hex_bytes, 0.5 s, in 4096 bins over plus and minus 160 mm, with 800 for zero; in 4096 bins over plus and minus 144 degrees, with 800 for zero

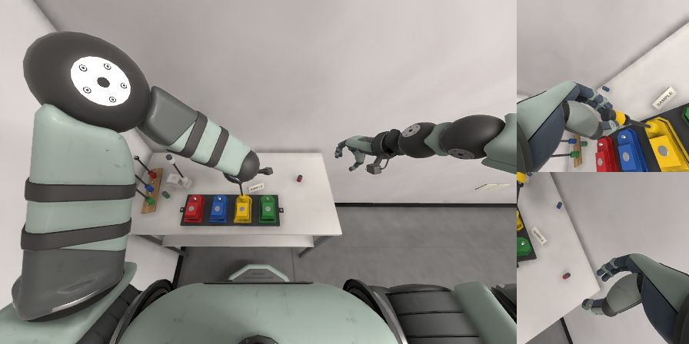R 269 425 325, -1 100 0, -42 0 91, 43, tips 13 11 104, 20 67 106, 6 67 105, -8 34 55. L -72 513 330, 0 100 0, 33 0 -94, 17, tips 12 -23 105, 20 -52 105, 5 -52 105, -8 -37 47. Base. Head 0 56. Camera 1556, 0 83 56, 100 0 0

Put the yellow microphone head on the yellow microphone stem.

800800800800800800751800800800800800800800800800800800800808802819800800800F9C8007F480180C7F680B800800800800800800800800800800800
